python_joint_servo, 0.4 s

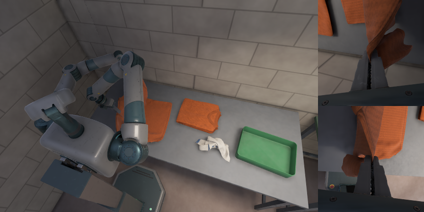R joints 113 -16 -113 113 -81 74 120, 390 102 354, 20 -25 -95, 0 -97 26, 3. L joints 83 29 -87 78 89 -65 -126, 762 101 341, 20 -35 -92, -8 93 -37, 3. Torso joints 924. Base. Camera -109 -496 1342, 51 27 -81, 34 -94 -10
right.servo_j([1.975, -0.278, -1.969, 1.971, -1.416, 1.296, 2.098])
right.gripper.move(0.003)
left.servo_j([1.449, 0.510, -1.516, 1.362, 1.550, -1.138, -2.191])
left.gripper.move(0.003)
torso.move(0.924)
base.move(0.000, 0.000, 0.000)

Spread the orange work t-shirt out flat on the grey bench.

right.servo_j([1.983, -0.224, -1.986, 2.048, -1.441, 1.282, 2.122])
right.gripper.move(0.000)
left.servo_j([1.450, 0.460, -1.516, 1.348, 1.531, -1.139, -2.153])
left.gripper.move(0.000)
base.move(-0.001, 0.023, 0.000)
